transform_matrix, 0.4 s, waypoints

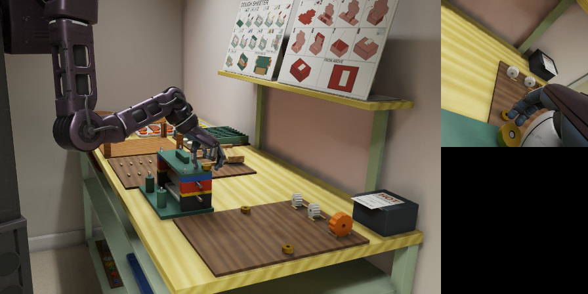R 380 -253 137, 0 0 -100, 74 -67 0, 43, tips 12 12 104, 20 67 105, 6 67 105, -8 34 51, -18 33 47. Base. Camera -361 -1057 486, 68 69 -26, 72 -70 3
matrix: 0.672 0.741 0.002 0.380 0.741 -0.672 0.003 -0.253 0.003 0.000 -1.000 0.137; gripper: 0.043; thumb: 0.012 0.012 0.104; index: 0.020 0.067 0.105; middle: 0.006 0.067 0.105; ring: -0.008 0.034 0.051; little: -0.018 0.033 0.047
base: 0.000 0.000 0.000

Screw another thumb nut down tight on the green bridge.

matrix: 0.664 0.747 0.002 0.381 0.747 -0.664 0.004 -0.254 0.004 -0.001 -1.000 0.153; gripper: 0.042; thumb: 0.013 0.013 0.104; index: 0.020 0.066 0.105; ring: -0.008 0.034 0.054; little: -0.018 0.033 0.048
